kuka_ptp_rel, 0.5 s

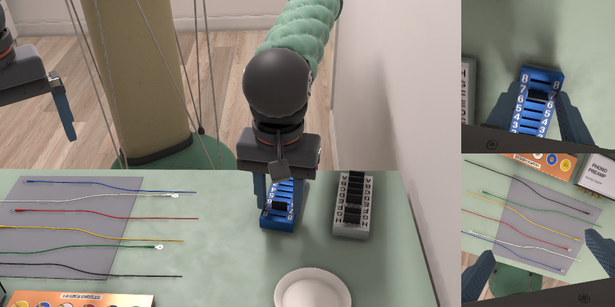R joints 69 58 -71 97 -101 92 -143, 800 -415 196, 0 0 -100, 0 -100 0, 110. L joints 58 2 -57 58 46 -95 -1, 926 -106 35, 0 0 -100, -71 -71 0, 44. Torso joints 755. Camera 1377 -391 550, -72 33 -61, 47 88 -7

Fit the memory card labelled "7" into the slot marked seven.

L: PTP_REL {A1 1.37, A2 0.27, A3 0.99, A4 2.20, A5 0.63, A6 -3.09, A7 0.87}
L: GRIP(69.9)
